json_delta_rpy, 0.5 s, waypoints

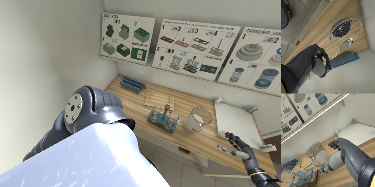R 543 -87 224, -4 93 -37, 100 4 0, 89, tips 15 -5 124, 21 99 125, 4 98 125, -12 99 122, -27 95 107. L 135 628 123, 91 40 3, -8 12 99, 0, tips 18 -41 106, 19 -53 107, 6 -46 63, -10 -43 56, -22 -42 51. Base. Head 55 50. Camera 94 63 776, 37 53 -76, 82 -57 0

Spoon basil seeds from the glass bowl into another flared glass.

{"right": {"position": {"x": 0.0, "y": 0.1, "z": 0.0}, "thumb": {"thumb_x": 0.1, "thumb_y": -0.1, "thumb_z": 0.0}, "index": {"index_x": -0.1, "index_y": -0.6, "index_z": 0.0}, "middle": {"middle_x": 0.0, "middle_y": 0.2, "middle_z": 0.0}, "ring": {"ring_x": 0.1, "ring_y": -0.6, "ring_z": -0.1}, "little": {"little_x": -0.7, "little_y": 3.4, "little_z": -1.9}}, "left": {"position": {"x": 0.6, "y": 13.1, "z": -22.7}, "rotation": {"roll": -5.3, "pitch": -10.8, "yaw": 3.4}, "thumb": {"thumb_x": 2.9, "thumb_y": -20.0, "thumb_z": -14.1}, "index": {"index_x": 4.0, "index_y": 18.9, "index_z": -15.0}, "middle": {"middle_x": 0.0, "middle_y": 0.0, "middle_z": -0.1}, "ring": {"ring_x": -0.3, "ring_y": 0.6, "ring_z": 0.5}, "little": {"little_x": 0.5, "little_y": 0.5, "little_z": 0.3}}, "head": {"pan": -0.2, "tilt": -0.1}}
